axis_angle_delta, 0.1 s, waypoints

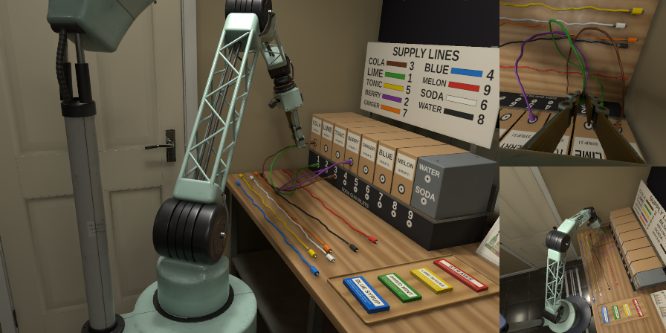R 716 -608 196, -5 -32 -95, 100 -8 -2, 15. Base. Camera -791 156 638, 89 -32 -32, -33 -94 2

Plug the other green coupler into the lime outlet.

position: 2.6 -6.9 -2.0; rotation: -0.28 -0.32 0.91 4.6; gripper: 0.0
base: 0.0 0.0 0.0
